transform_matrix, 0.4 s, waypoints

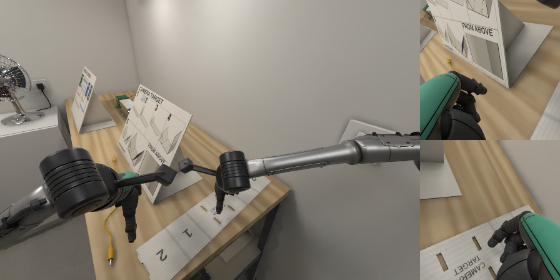R 485 -147 42, 0 7 -100, 90 -43 -3, 38, tips 15 10 126, 15 81 126, 6 43 73, -10 40 65, -21 39 59. L 440 75 107, 0 -2 -100, -100 0 0, 72, tips 15 12 123, 15 -106 124, 6 -44 75, -10 -40 66, -22 -39 59. Base. Camera 154 -21 454, 83 -21 -51, -23 -97 3
right matrix: 0.426 0.905 0.003 0.485 0.903 -0.425 0.065 -0.147 0.060 -0.025 -0.998 0.042; gripper: 0.038; thumb: 0.015 0.010 0.126; index: 0.015 0.081 0.126; middle: 0.006 0.043 0.073; ring: -0.010 0.040 0.065; little: -0.021 0.039 0.059
left matrix: 0.001 -1.000 -0.001 0.440 -1.000 -0.001 -0.021 0.075 0.021 0.001 -1.000 0.107; gripper: 0.072; thumb: 0.015 0.012 0.123; index: 0.015 -0.106 0.124; middle: 0.006 -0.044 0.075; ring: -0.010 -0.040 0.066; little: -0.022 -0.039 0.059
base: 0.000 0.000 0.000

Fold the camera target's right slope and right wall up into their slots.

right matrix: 0.084 0.996 -0.019 0.491 0.993 -0.083 0.086 -0.176 0.084 -0.026 -0.996 0.043; gripper: 0.045; thumb: 0.015 0.006 0.125; index: 0.015 0.085 0.125; middle: 0.006 0.044 0.075; ring: -0.010 0.040 0.066; little: -0.021 0.039 0.060
left matrix: -0.078 -0.997 -0.005 0.414 -0.997 0.078 -0.025 0.030 0.026 0.003 -1.000 0.063; ring: -0.010 -0.041 0.066; little: -0.021 -0.039 0.059
